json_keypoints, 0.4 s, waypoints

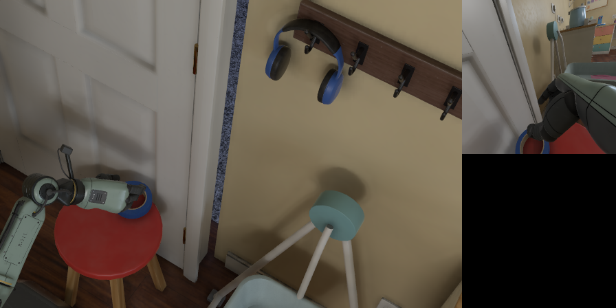R 137 509 626, -7 73 -69, 99 15 6, 34, tips 19 19 149, 20 93 150, 8 52 90, -14 49 80. Camera 800 -314 2243, -24 53 -81, 85 52 8
{"arm": {"points": [145.6, 422.1, 708.3, 110.8, 505.0, 624.4, 164.1, 513.2, 627.8], "thumb": [19.3, 19.3, 148.6], "index": [19.8, 92.5, 150.0], "middle": [7.8, 52.4, 89.9], "ring": [-13.5, 48.7, 79.8]}}

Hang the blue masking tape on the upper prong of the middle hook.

{"arm": {"points": [88.2, 445.0, 626.9, 49.4, 506.6, 527.8, 101.7, 520.4, 530.7], "thumb": [19.3, 19.2, 148.6], "index": [19.7, 92.7, 150.0], "middle": [7.7, 52.4, 90.0], "ring": [-13.5, 48.7, 79.1]}}
